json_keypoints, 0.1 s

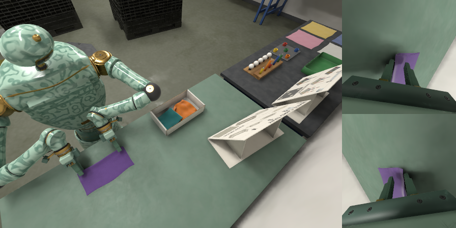R 447 -118 26, 61 0 -79, -79 -1 -61, 28. L 447 84 26, 62 1 -79, 79 2 62, 28. Base. Camera 872 117 818, -45 34 -82, 59 80 0
{"right": {"points": [373.6, -118.9, 120.8, 465.8, -118.1, 40.2, 427.3, -118.6, 10.8]}, "left": {"points": [372.6, 82.6, 119.7, 465.8, 84.3, 40.4, 427.9, 83.6, 10.6]}, "base": [0.0, 0.0, 0.000]}

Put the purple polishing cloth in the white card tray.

{"right": {"points": [368.4, -119.0, 128.4, 458.8, -118.0, 45.5, 417.3, -118.6, 15.9]}, "left": {"points": [367.5, 82.2, 127.3, 458.7, 84.0, 45.5, 418.3, 83.3, 15.8]}, "base": [0.0, 0.1, 0.000]}
